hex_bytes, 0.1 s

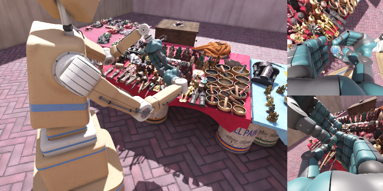R 176 572 1126, -26 14 96, 92 35 20, 12, tips 0 -26 179, 43 12 184, 14 12 184, -14 12 184, -43 12 184. L 158 522 1151, 54 81 -21, 18 -36 -91, 49, tips 0 39 181, 43 -36 183, 14 -36 183, -14 -36 183, -43 -36 183. Camera 1207, 2 57 82, 100 -4 0

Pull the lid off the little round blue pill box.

800800800800800800FFF8008008008007F77F28007FE7F38008008008008008007FD7FD807800800800AF4800800800800800800800800800800800800800800800
